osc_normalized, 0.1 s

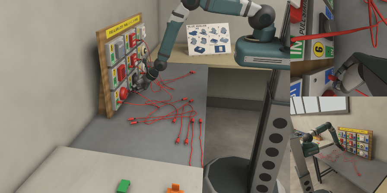R 691 154 882, 75 57 -34, 3 -53 -85, 3, tips 10 33 123, 16 56 125, 7 44 68. Base. Camera 155 1236 1442, 34 -83 -45, -93 -36 -4

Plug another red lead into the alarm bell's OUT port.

[0.003, -0.008, -0.009, 0.000, 0.000, 0.000, 1.00, -0.018, -0.002, 0.003, 0.000, -0.007, -0.002, 0.000, 0.000, 0.000, 0.001, 0.000, -0.002]
